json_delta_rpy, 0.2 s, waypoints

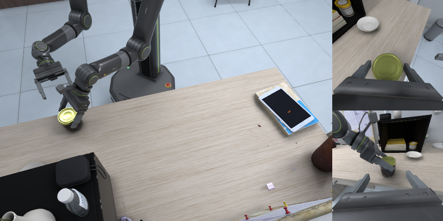R 612 16 852, 50 81 -31, 85 -53 0, 104. L 680 120 822, 63 -23 -74, -34 -94 0, 93. Camera 902 692 1611, -48 -25 -84, -49 87 1

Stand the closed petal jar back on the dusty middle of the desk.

{"right": {"position": {"x": 0.4, "y": 0.1, "z": 0.1}, "rotation": {"roll": 0.0, "pitch": 0.3, "yaw": 0.1}}, "left": {"position": {"x": 0.6, "y": 0.2, "z": -0.3}, "rotation": {"roll": 0.2, "pitch": 0.2, "yaw": -0.5}, "grip": 0.63}}
